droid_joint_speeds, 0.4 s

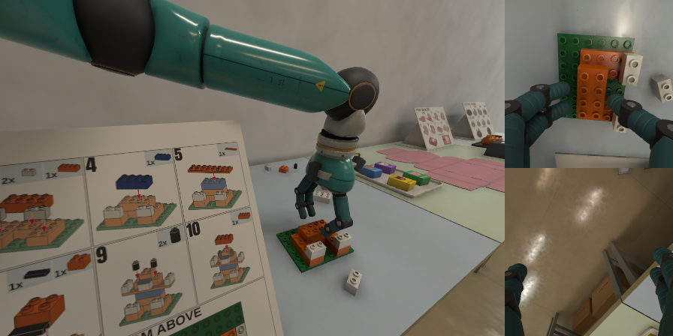R joints 74 107 -63 113 106 -85 -57, 352 -443 248, -1 0 -100, 14 99 0, 126, tips 0 -75 146, 12 74 147, -12 74 147. L joints 89 26 -83 74 -97 79 -70, 500 13 62, 4 5 -100, -73 -68 -6, 38, tips 0 28 144, 12 -28 146, -12 -27 146. Torso joints 481. Base. Head 22 22. Camera 195 34 292, 86 34 -38, 37 -93 0

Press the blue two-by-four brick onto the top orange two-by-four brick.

[0.00, 0.00, 0.00, 0.00, 0.00, 0.00, -0.01, 0.00, 0.000, 0.000, 0.000, 0.000, 0.000, 0.000, 0.000, 0.000, 0.000, -0.07, 0.51, 0.06, 0.34, 0.06, 0.05, 0.51, 0.65, 0.000, 0.004, 0.001, 0.000, -0.003, 0.001, 0.000, -0.003, 0.001, 0.000, 0.000, 0.000, 0.000, 0.00, 0.00]
